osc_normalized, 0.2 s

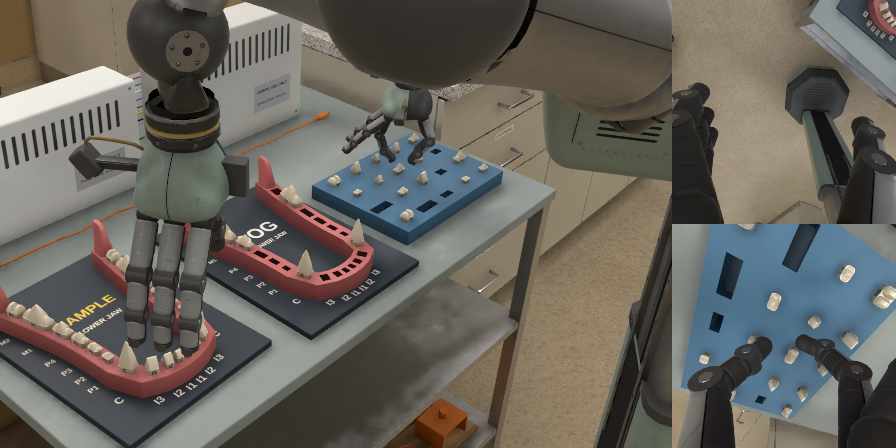R 308 -548 100, 0 -1 -100, 100 1 0, 22, tips 0 -20 145, 23 102 129, 0 19 147, -23 102 129. L 425 316 403, 0 0 -100, 0 -100 0, 126, tips 0 76 145, 23 -74 147, 0 -74 147, -23 -74 147. Base. Camera 203 929 882, 13 -83 -54, -98 -18 5

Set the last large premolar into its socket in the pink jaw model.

[-0.171, -0.219, 0.000, 0.001, 0.002, -0.219, 0.66, 0.000, 0.000, 0.000, 0.000, 0.000, 0.000, 0.000, 0.000, 0.000, 0.000, 0.000, 0.000, 0.000, 0.000, 0.000, 0.000, 0.000, 0.000, -1.00, 0.000, 0.000, 0.000, 0.000, 0.000, 0.000, 0.000, 0.000, 0.000, 0.000, 0.000, 0.000, 0.000, 0.000, 0.000]
